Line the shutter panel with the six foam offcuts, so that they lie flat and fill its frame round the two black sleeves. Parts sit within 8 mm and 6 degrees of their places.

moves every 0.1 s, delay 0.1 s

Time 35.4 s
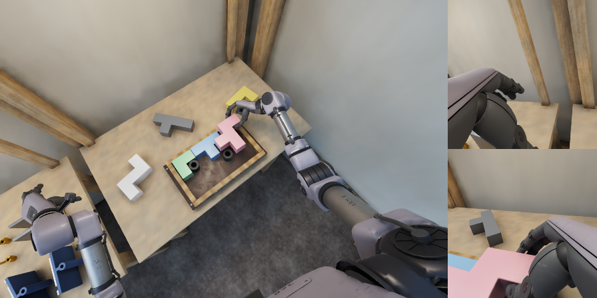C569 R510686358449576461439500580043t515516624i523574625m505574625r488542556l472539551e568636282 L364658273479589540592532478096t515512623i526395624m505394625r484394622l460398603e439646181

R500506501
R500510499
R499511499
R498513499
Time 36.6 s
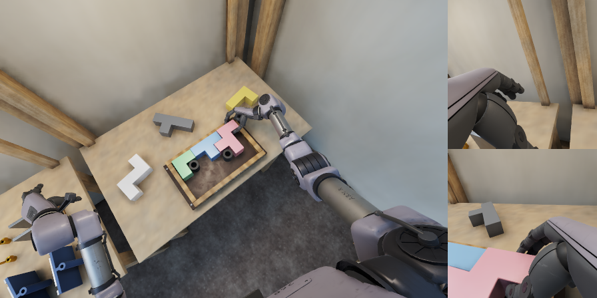C569 R509699358448575459438500579043t515515624i523574625m505574625r488543556l472540551e563632287 L364658273479589540592532478096t515512623i526395624m505394625r484394622l460398603e439646181

R500503501
hold
hold
hold
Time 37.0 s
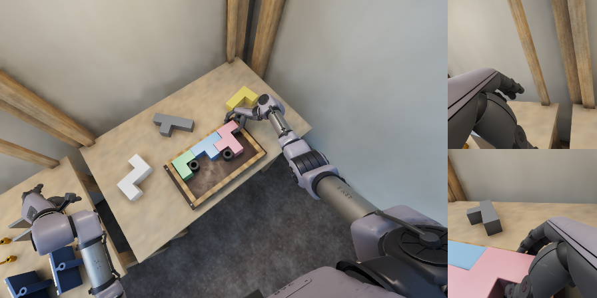C569 R509700359449575459438501579043t516515624i523574625m505574625r488543555l472540551e562632288 L364658273479589540592532478096t515512623i526395624m505394625r484394622l460398603e439646181

R500500500t501509499i500496500m500495499
Rt500503500i500499500m500498500
R500501500t500499500i500501500m500501500
hold
Ri500501500m500502500
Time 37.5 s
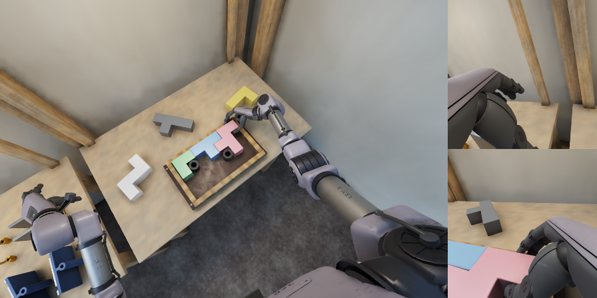C569 R509700359449575459438500579046t516513625i523575625m505574625r488543555l472540551e562632288 L364658273479589540592532478096t515512623i526395624m505394625r484394622l460398603e439646181

R500498500t501500500i500501500
R500488500t500498500i500503500m500505500
R500477501t500494500i501508500m500510500r500499503l500499502
R501471500t499492500i501510500m500511500r500497506l500499504
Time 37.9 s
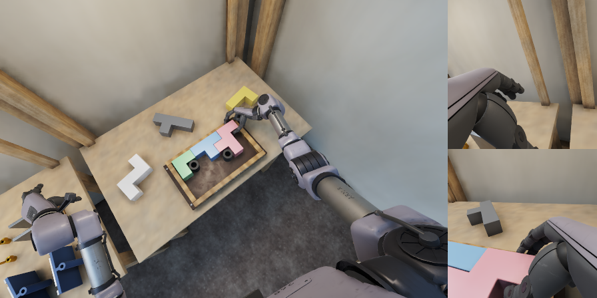C569 R508697359449576459438500579050t516512625i523577625m505577625r488543555l472540551e564633285 L364658273479589540592532478096t515512623i526395624m505394625r484394622l460398603e439646181

R500469500500500501500t499491500i501512500m500511500r500498507l500499504
R500473499t499495500r500499506l500499505
R500479500r500500505l500499504
R500488500i500501500l500499503
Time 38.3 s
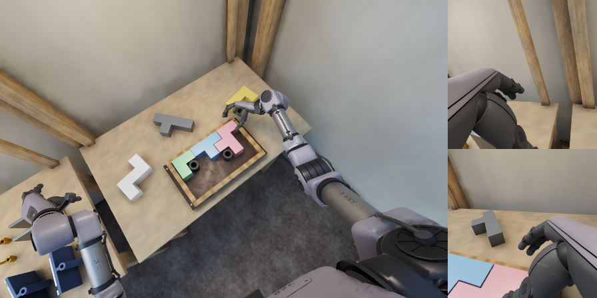C569 R509686359448575460438500579071t515503625i524590626m505590625r489540563l473539557e568635282 L364658273479589540592532478096t515512623i526395624m505394625r484394622l460398603e439646181

R500495500l500499502
hold
hold
B500500501
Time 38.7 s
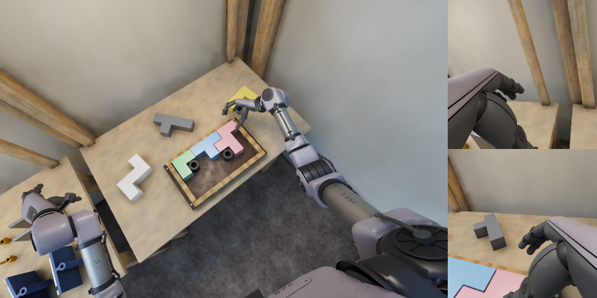C569 R509683359448575459438500579072t515503625i524591626m505590625r489540566l473537559e568635282 L364658273479589540592532478096t515512623i526395624m505394625r484394622l460398603e439646181

B500500509
B500500525
B500500543
B500500558
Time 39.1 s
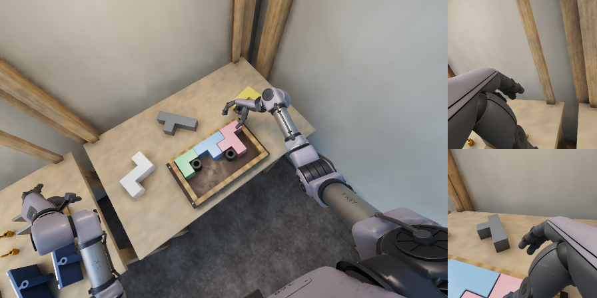C568 R506686359449575458436500577072t515503625i524590626m505590625r489540566l473537559e567638284 L363660269478589540593532480096t515512623i526395624m505394625r484394622l460398603e440648180

B499500568
B499500570
B499500567
B500500560
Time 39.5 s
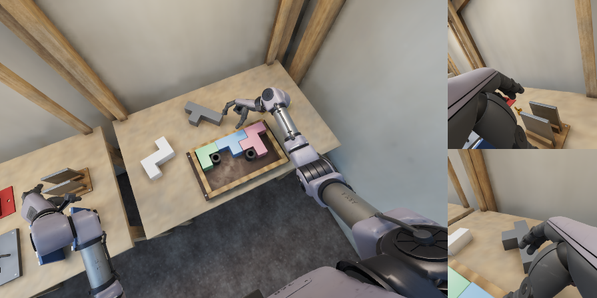C570 R504689354450575457435500576072t515503625i524591626m505590625r489540566l473537559e567641280 L363663263478589539593532482096t515512623i526395624m505394625r484394622l460398603e442651174

B500500548
B500500532
B500500515
hold
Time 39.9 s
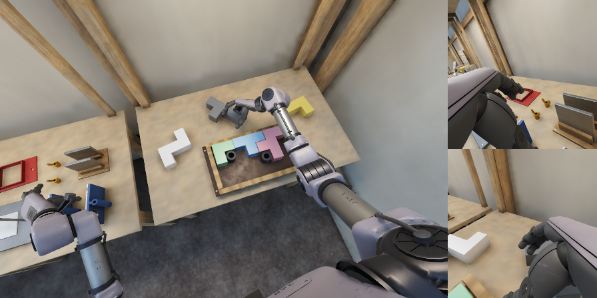C568 R506687358448575459438500579072t515503625i524591626m505590625r489540566l473537559e566639282 L361661273479589540592532478096t515512623i526395624m505394625r484394622l460398603e436649181

hold
hold
hold
R513497505501500499500
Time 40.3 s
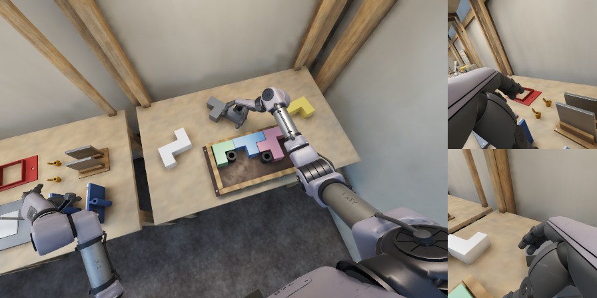C570 R510688354448575460439500579072t515503625i524591626m505590625r489540566l473537559e569640277 L365662268479589540592532478096t515512623i526395624m505394625r484394622l460398603e440650177

R527494510503501497500
R540494514505502493500
R546496516507503490500
R548497518509504488500
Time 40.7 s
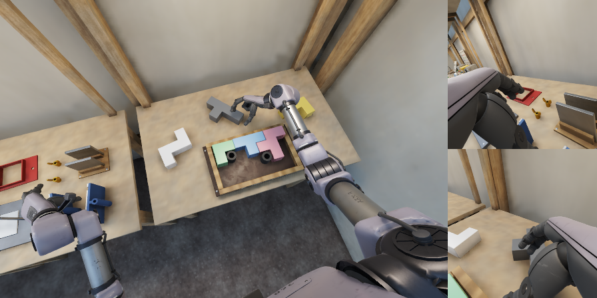C570 R525686359454582466441500581072t515503625i524591626m505590625r489540566l473537559e578638278 L365662268479589540592532478096t515512623i526395624m505394625r484394622l460398603e440650177

R549498518509504487500
R549499517509504487500
R549499518508504487500
R549500518508503487500
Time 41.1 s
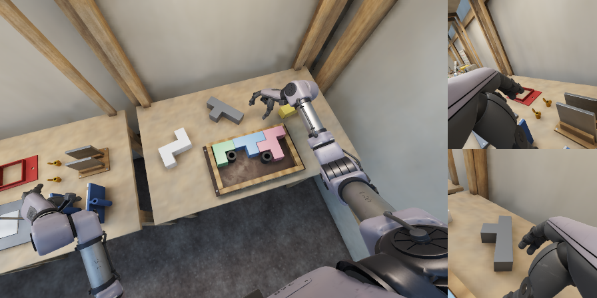C570 R546686367468593479446500584072t515503625i524591626m505590625r489540566l473537559e588636277 L365662268479589540592532478096t515512623i526395624m505394625r484394622l460398603e440650177

R549500518508503487500
R550500518509504487500
R548502518508504487500
R545507517507503487500
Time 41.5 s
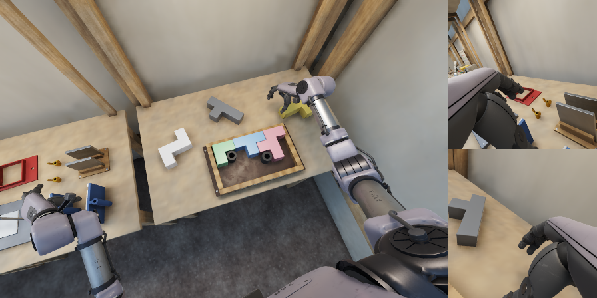C570 R567686375485598491450500587072t515503625i524591626m505590625r489540566l473537559e594633278 L365662268479589540592532478096t515512623i526395624m505394625r484394622l460398603e440650177

R542511516507503488500
R533517512506503490500
R523521508504502493500
R511521504502501496500
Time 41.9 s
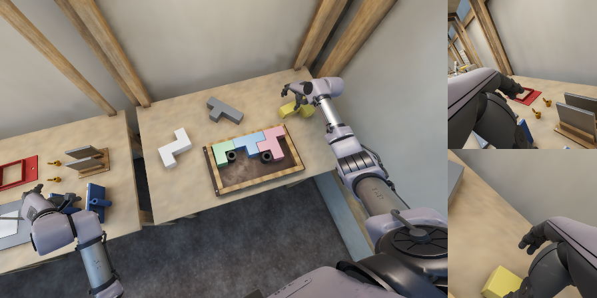C570 R581693380499600499453500588072t515503625i524590626m505590625r489540566l473537559e594631280 L365662268479589540592532478096t515512623i526395624m505394625r484394622l460398603e440650177

R504516502
R500509500
hold
R500501500
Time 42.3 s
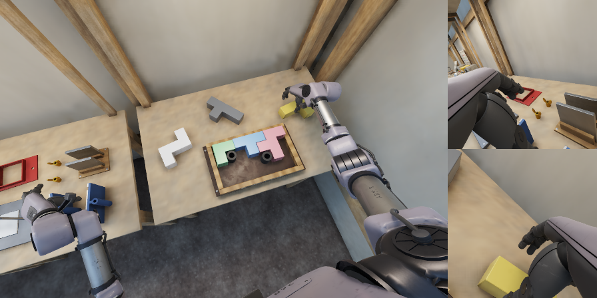C570 R583697381500600500453500588072t515503625i524590626m505590625r489540566l473537559e592631281 L365662268479589540592532478096t515512623i526395624m505394625r484394622l460398603e440650177

hold
hold
R500513499t500501500i500499500m500498501
R501525499t500504500i500496500m500495501
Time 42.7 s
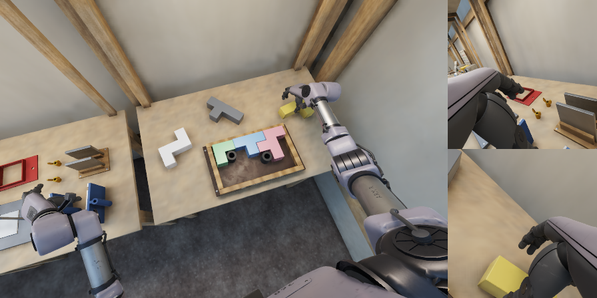C570 R583699381500600500453500588072t515503625i524590626m505590625r489540566l473537559e591631282 L365662268479589540592532478096t515512623i526395624m505394625r484394622l460398603e440650177

R500527499m500495500
R500519500t500504500i500496500m500495500
R500510500t500504500i500496500m500495500
Ri500496500m500495500
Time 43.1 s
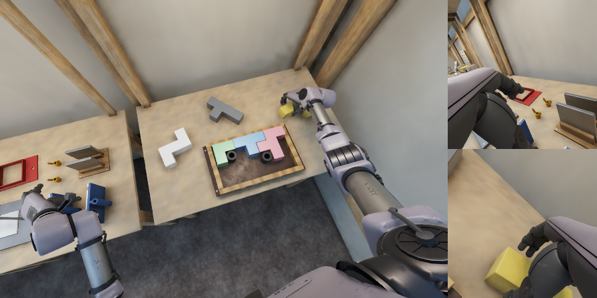C570 R583707380500600500453500588061t515508625i524585626m505583626r489540566l473537559e586630285 L365662268479589540592532478096t515512623i526395624m505394625r484394622l460398603e440650177

Rt500504500i500495500m500495500
Rt500504500i500495500m500495500
Rt500504500i500495500m500495500
Rt500504500i500495500m500494500
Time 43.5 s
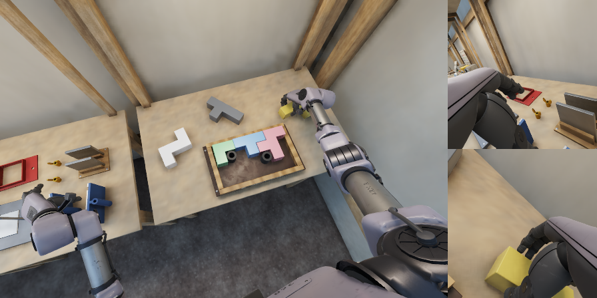C570 R583707380500600500453500588050t515512625i523579626m505577626r489540566l473537559e586630285 L365662268479589540592532478096t515512623i526395624m505394625r484394622l460398603e440650177

Rt500504500i500495500m500494500
Rt500499500i500495500m500499500
R500499500i499495500
R500494500i499494500
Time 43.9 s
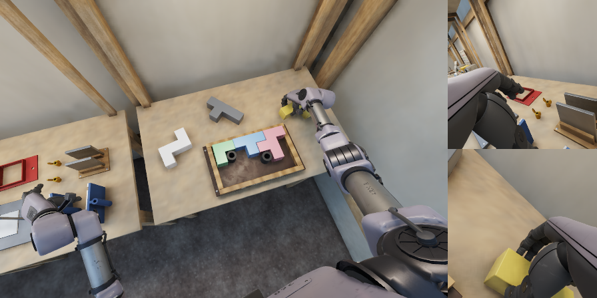C570 R583707380500600500453500588047t515512625i523573626m505574626r489540566l473537559e586630285 L365662268479589540592532478096t515512623i526395624m505394625r484394622l460398603e440650177

R501487500t500502500i500499500m500498500
R501479501t501508499i500499499m500496499r500500499l500500499
R501473500t501513499i500497499m500494498r500500497l500500497
R499467499500503500500t501513499i500495499
